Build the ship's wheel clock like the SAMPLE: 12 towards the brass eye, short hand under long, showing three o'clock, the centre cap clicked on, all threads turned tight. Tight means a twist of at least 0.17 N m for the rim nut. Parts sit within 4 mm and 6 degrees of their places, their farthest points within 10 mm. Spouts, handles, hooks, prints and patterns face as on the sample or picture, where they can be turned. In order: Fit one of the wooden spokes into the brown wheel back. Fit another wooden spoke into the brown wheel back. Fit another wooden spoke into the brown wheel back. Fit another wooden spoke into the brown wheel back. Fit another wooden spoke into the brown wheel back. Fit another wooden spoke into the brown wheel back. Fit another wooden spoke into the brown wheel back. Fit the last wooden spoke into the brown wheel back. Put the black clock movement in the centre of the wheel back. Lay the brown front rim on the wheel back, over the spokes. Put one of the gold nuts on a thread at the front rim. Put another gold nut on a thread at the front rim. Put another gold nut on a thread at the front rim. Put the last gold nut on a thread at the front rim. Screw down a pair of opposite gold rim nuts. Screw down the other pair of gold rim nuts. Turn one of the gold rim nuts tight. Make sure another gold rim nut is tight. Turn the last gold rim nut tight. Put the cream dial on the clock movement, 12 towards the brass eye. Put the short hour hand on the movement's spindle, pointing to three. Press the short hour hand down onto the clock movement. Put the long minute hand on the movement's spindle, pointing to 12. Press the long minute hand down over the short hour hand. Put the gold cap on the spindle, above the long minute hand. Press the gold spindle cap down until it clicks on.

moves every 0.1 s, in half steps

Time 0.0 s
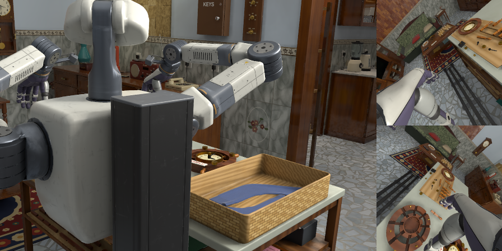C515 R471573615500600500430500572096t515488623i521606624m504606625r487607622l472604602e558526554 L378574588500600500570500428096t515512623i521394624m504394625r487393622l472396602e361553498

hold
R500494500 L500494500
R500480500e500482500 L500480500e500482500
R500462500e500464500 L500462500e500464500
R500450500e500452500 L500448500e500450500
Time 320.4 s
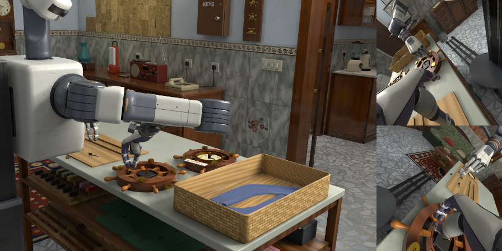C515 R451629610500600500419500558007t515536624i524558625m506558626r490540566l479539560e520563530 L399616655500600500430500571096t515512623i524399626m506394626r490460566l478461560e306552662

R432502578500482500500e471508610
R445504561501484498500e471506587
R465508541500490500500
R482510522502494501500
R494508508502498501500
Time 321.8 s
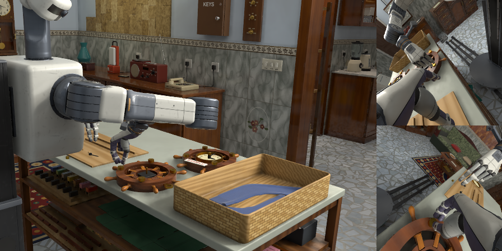C515 R440631621500600500413500549007t515536624i524558625m506558626r490540566l479539560e513566549 L399616655500600500430500571096t515512623i524399626m506394626r490460566l478461560e306552662

R504516498
R504520498
R501518498500502500500
R500516500500512500500
R501520498498524499500
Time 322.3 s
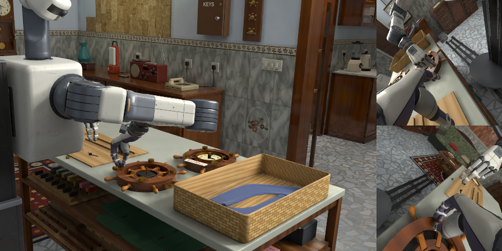C515 R440633621499600501416499554005t515536624i523555624m506556625r490540566l479539560e513568548 L399616654500600500430500571096t515512623i524399626m506394626r490460566l478461560e306552662

R504520498498532499500
R504518498498534499500i501504501
R505518497498536499500i501505502m501503501
R505518497497534497500e501510493
R505518497497522497500i501506503e500506497
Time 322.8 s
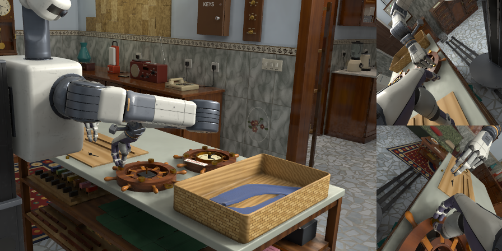C515 R440633621500600501434499575006t514536624i523555624m507558625r490540566l479539560e514568546 L399616654500600500430500571096t515512623i524399626m506394626r490460566l478461560e306552662

Rt501500501i501507503m500502502
Rt501500500
R506520499i501508502
Ri501509502
Ri501510502
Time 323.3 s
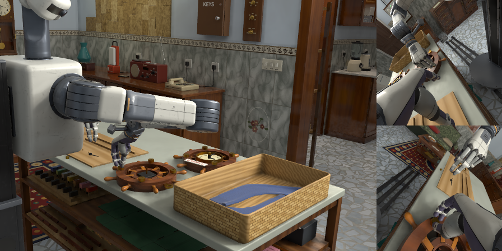C515 R440633621500600501435499576009t515535624i524561626m507557624r490540566l479539560e514567546 L399616654500600500430500571096t515512623i524399626m506394626r490460566l478461560e306552662

Rt500501500i500499499
Ri500495499
Rt500503500i499495499m500502502
Rt500507498i499495499m500499500r500500499l500500499
R507520498497504500500t501510497i499495498m499497499r500500497l501500497
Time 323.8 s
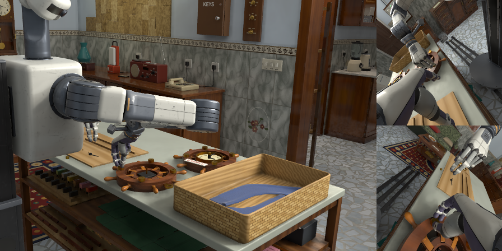C515 R440633621500600501435499576006t515536624i523557625m507557624r490540565l478539559e514567546 L399616654500600500430500571096t515512623i524399626m506394626r490460566l478461560e306552662

R507526498497516500500t501508498i500497499m500498500
R507532498497530500500t500506498r500500497l501501497
R508540499497540500500t501507498r500500497
R510548498496542499500r500500497l500500498
R511548496496542499500m499497500r500500497l500500498
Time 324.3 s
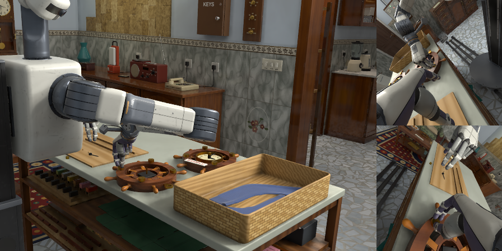C515 R440633621500600502457498590006t512536624i523554624m507559623r490540560l479540555e513573544 L399616654500600500430500571096t515512623i524399626m506394626r490460566l478461560e306552662

R511548496494542501500t503509498m499496500l500500498
R511548496494542501500t504510497i499499499r500501497l500501498
R511548496494542501500t505512496m499494499l500501498
R511546496494544501500i499498499m499493499e482548501
R511546496494544501500t506516495i499496499m499491499r499501499l500501499
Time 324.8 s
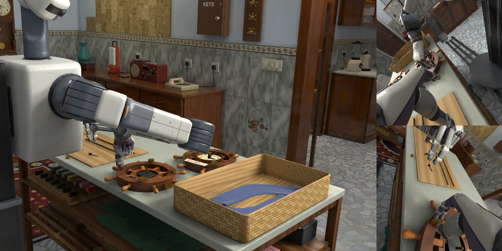C515 R440634621500600503489497599006t509536623i523554624m507560623r490541557l478541552e510582545 L398616654500600500430500571096t515512623i524399626m506394626r490460566l478461560e306552662

R512546494493544502500t508520493i499494498m499489498l500501499
R511546493493540502500t508522492i499494497m498488497r499501499
R512546492493530502500t509521493i499495498m498488498r500501499
Rt510520493m498489498
R513544493
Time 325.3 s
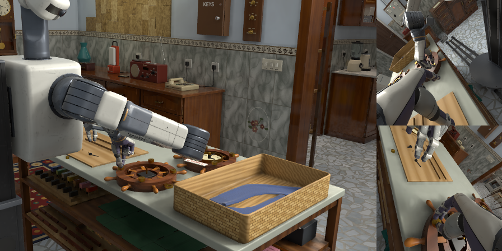C515 R439634621501600503510497599004t507538622i523553624m507562624r490543556l478542551e506588547 L398616654500600500430500571096t515512623i524399626m506394626r490460566l478461560e306552662

Rt510517494i499496498
Rt510516495
Ri500497499m499489498
hold
Rt510515496
hold
Ri499498499
Rt509514496m499490498
R513548493493512502500t509513496
R512552492493526502500i499498499
R511552493493534502500
R511552493492536501500t510513496e477534507
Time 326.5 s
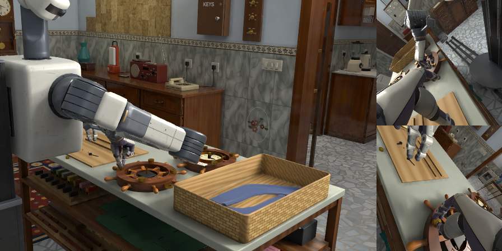C515 R439634621501600504525496597004t505539622i523553623m508562624r490543556l478542551e504591549 L398616654500600500430500571096t515512623i524399626m506394626r490460566l478461560e306552662

R512552492492536501500t511515496i499497499m498488498
R510552490493534502500t511516495i499496498
R512552489493526502500t512517495
Rt512516495
Rt513517495i499496499
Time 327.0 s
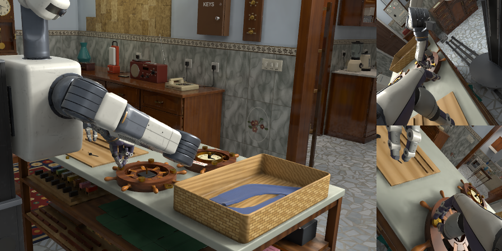C515 R439634621501600504542496591004t504539622i523553624m507563624r490543556l478542551e499595552 L398616654500600500430500571096t515512623i524399626m506394626r490460566l478461560e306551662

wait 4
Rt512515496i499497499
hold
hold
R506538492
R504524495t512513497m498488498
R501510498
R498498499495502503500t512511497i500499499m499490498
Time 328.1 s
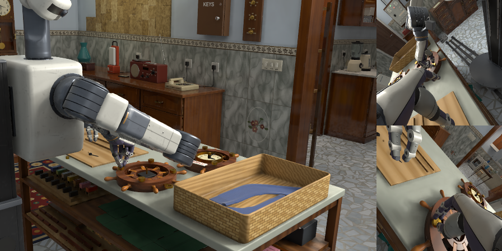C515 R439634621501600501543499590004t505539622i523553624m506562625r490543556l478542551e499595553 L399616655500600500430500571096t515512623i524399626m506394626r490460566l478461560e306552662

R498490499t511511497
R498484499t509509498i500499499m500491497
R497482500t507507498i499499500m499492497e504486508
R499484502500498500500t503493503i500504502m500500501r500498510l501497509
R511490509500492500500
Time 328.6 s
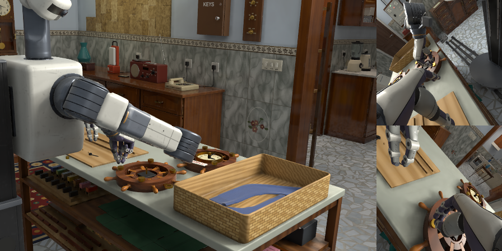C515 R439630621500600500542500591001t515540623i523556625m506557625r490541562l479539556e499593555 L399616655500600500430500571096t515512623i524399626m506394626r490460566l478461560e306552662

R525492517500480500500i501503501
R546496535500460500500
R565498550500442500500
R579500558499432502500
R556498542500452500500
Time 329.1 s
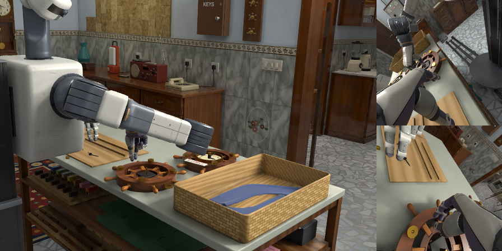C515 R453629632500600499502501600007t515536625i524558625m506558626r490541566l479539560e508584547 L399616655500600500430500571096t515512623i524399626m506394626r490460566l478461560e306552662

R525498520
hold
hold
R500500500500500500500 L500500500
R503500503500496500500
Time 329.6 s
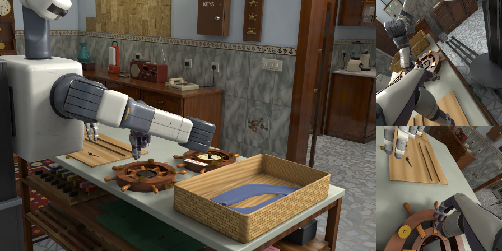C515 R454629633501600500498500600007t515536625i524558625m506558626r490541566l479539560e510582546 L399616655500600500430500571096t515512623i524399626m506394626r490460566l478461560e306552662

R511500509500490500500
R517500511500486500500
R520498514502482501500
R529500521500474500500
R550500537499456502500
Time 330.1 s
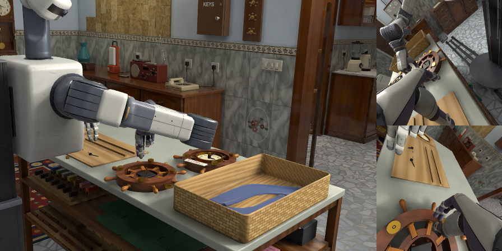C515 R459629637501600500481501598007t515536625i524558625m506558626r490541566l479539560e511579545 L399616655500600500430500571096t515512623i524399626m506394626r490460566l478461560e306552662

R559502545500448500500
R548506539502456501500
R526510521502472501500
R509506508502486501500
hold
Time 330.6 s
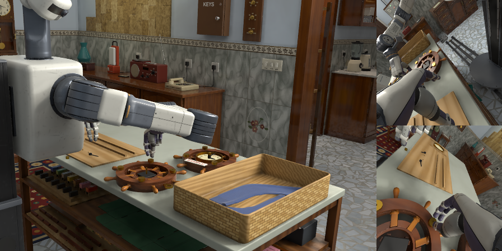C515 R467630644500600500455500589007t515536625i524558625m506558626r490541566l479539560e511575547 L399616655500600500430500571096t515512623i524399626m506394626r490460566l478461560e306552662

hold
hold
hold
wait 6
R500510500
R500520500498502499500
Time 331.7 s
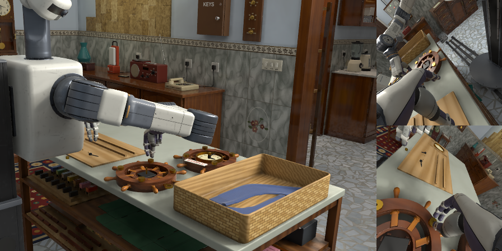C515 R467630643500600500455500589007t515536625i524558625m506558626r490541566l479539560e511576547 L399616655500600500430500571096t515512623i524399626m506394626r490460566l478461560e306552662

R501524498
R502520501501502498500
R502516501501512498500
R501518498500524500500
R503518497497532500500e501504496
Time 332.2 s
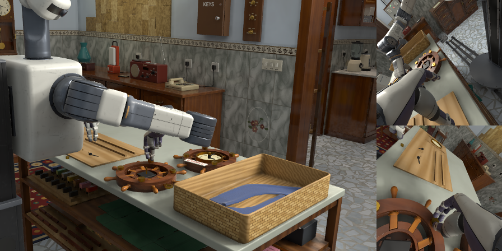C515 R467633644501600501463499593006t514536625i524558625m506556624r490541566l479539560e511578547 L399616654500600500430500571096t515512623i524399626m506394626r490460566l478461560e306552662

R503518497497534500500
R503518497497534500500m500503502
R503518497499534502500t501500499
R503518497499522502500t502500499
R503516497497510500500
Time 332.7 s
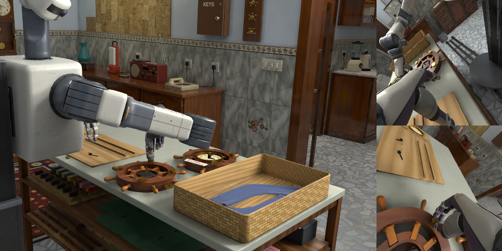C515 R467633644500600501488499599007t514535624i524558625m506556624r490541566l479539560e510579547 L399616654500600500430500571096t515512623i524399626m506394626r490460566l478461560e306552662

Rm500504503
Rt502502499i499498499m500502501l500500499
Rt502507498i499496499m500499500r500500498l500501498
Rt502511497i499495498m500497499r500500497l501500497
Rt502514496i499494498m500496499r500500497l501500497
